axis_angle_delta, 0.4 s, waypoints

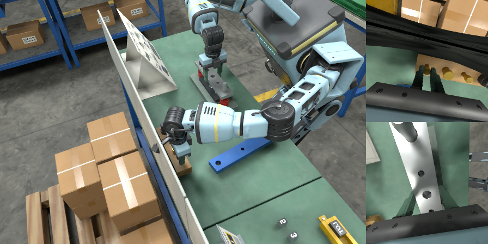R 381 -57 953, 0 0 -100, -99 -11 0, 56. L 638 301 916, 0 0 -100, 11 -99 0, 17. Base. Camera 744 922 1811, -14 -66 -74, -96 28 -7

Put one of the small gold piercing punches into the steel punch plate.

right position: 0.0 0.0 -0.2; rotation: -0.31 0.00 -0.95 0.4; gripper: 7.0
left position: -0.1 0.1 0.0; rotation: -0.52 -0.74 -0.43 0.4; gripper: 0.0
base: 0.0 0.0 0.0
